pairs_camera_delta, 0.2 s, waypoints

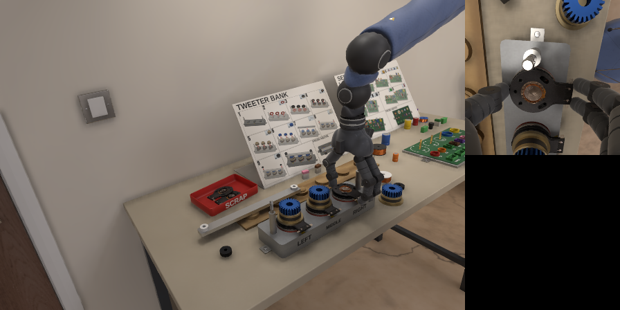R 320 91 837, 11 91 39, 51 28 -81, 87, tips 0 -58 177, 15 52 178, -15 52 178. Base. Camera 1382, -11 -91 -40

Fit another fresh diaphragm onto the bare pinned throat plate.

position x=+0 y=+3 z=+1 grip=-15 thumb thumb_x=+0 thumb_y=+5 thumb_z=+0 index index_x=+0 index_y=-4 index_z=+0 middle middle_x=+0 middle_y=-5 middle_z=+0 | base forward=+0 left=+0 turn_left=+0.0
